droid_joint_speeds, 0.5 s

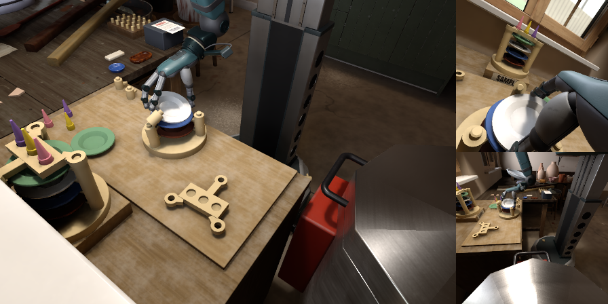R joints 8 81 122 -77 19, 473 -31 837, 34 15 -93, 89 -38 27, 96, tips 15 -13 122, 21 99 126, 3 106 125. Torso joints 835. Camera 912 448 1294, -60 -40 -70, -60 80 5

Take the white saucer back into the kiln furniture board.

[0.00, -0.08, 0.07, 0.01, 0.00, 0.11, -0.002, -0.003, 0.000, 0.000, 0.000, 0.000, 0.000, 0.000, 0.000, 0.000]
